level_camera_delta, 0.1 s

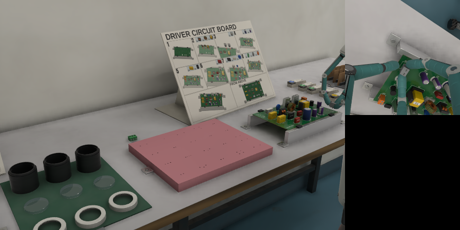R 494 396 1038, -23 97 2, -80 -17 -57, 15, tips 0 -13 199, 13 6 199, -13 6 199. Base. Camera 457, 0 38 92, 100 0 0

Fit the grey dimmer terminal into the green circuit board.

R498500501500500500497t500500500i498500500m502500500 B500500500
